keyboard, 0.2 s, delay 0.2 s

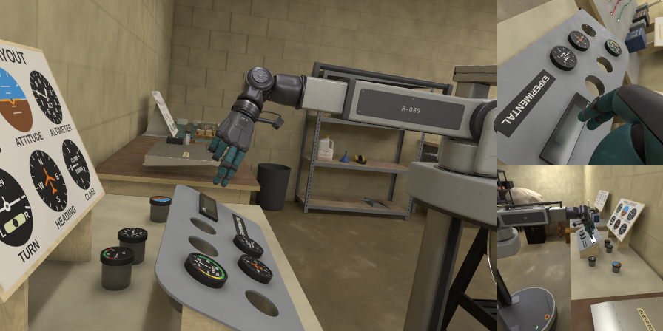R -40 175 827, -40 92 7, 6 10 -99, 87, tips 15 -4 122, 24 98 121, 7 99 123, -8 31 78, -18 32 70. Base. Camera 368, 2 18 98, 99 -11 0

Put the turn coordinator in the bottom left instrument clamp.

> a2 f27 w40 k2 e8 j2
